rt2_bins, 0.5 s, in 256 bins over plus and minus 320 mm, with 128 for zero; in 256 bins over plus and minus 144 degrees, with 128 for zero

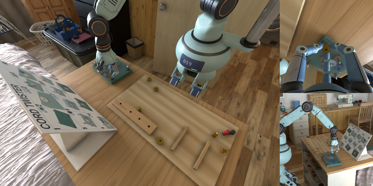R 468 -268 856, 1 0 -100, 6 -100 0, 20, tips 0 -18 146, 15 10 147, -14 9 146. Base. Camera 741 173 1306, -47 -42 -78, -64 76 -2

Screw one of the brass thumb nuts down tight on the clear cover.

0 128 128 128 128 128 71 246 128 128 128 128 128 128 128 128 128 128 128 128
